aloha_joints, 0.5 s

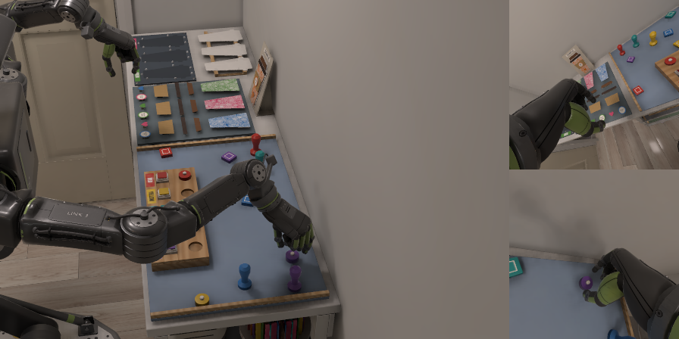R joints 85 20 -90 60 -130 75 -104, 681 -175 852, 1 -1 -100, 87 -50 1, 27, tips 15 18 125, 15 76 126, 6 44 74, -10 40 66, -21 39 60. L joints 77 103 -46 134 90 -82 41, 324 384 1029, 0 -1 -100, -99 -13 0, 26, tips 15 -18 125, 15 -76 126, 6 -43 74, -10 -40 66, -22 -39 59. Torso joints 334. Base. Camera 368 -1354 2046, 14 77 -62, 98 -17 1
[1.344, 1.803, -0.806, 2.336, 1.576, -1.427, 0.717, 0.27, 0.015, -0.018, 0.125, 0.015, -0.076, 0.126, 0.006, -0.043, 0.074, -0.010, -0.040, 0.066, -0.022, -0.039, 0.059, 1.483, 0.353, -1.563, 1.054, -2.267, 1.311, -1.814, 0.28, 0.015, 0.018, 0.125, 0.015, 0.076, 0.126, 0.006, 0.044, 0.074, -0.010, 0.040, 0.066, -0.021, 0.039, 0.060, 0.334, 0.000, 0.000, 0.000]

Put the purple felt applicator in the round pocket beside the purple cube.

[1.344, 1.803, -0.806, 2.336, 1.576, -1.428, 0.717, 0.28, 0.015, -0.018, 0.124, 0.015, -0.075, 0.126, 0.006, -0.043, 0.074, -0.010, -0.040, 0.065, -0.022, -0.039, 0.059, 1.459, 0.356, -1.567, 1.048, -2.273, 1.283, -1.805, 0.28, 0.015, 0.018, 0.125, 0.015, 0.076, 0.126, 0.006, 0.044, 0.074, -0.010, 0.040, 0.066, -0.021, 0.039, 0.060, 0.334, 0.000, 0.000, 0.000]
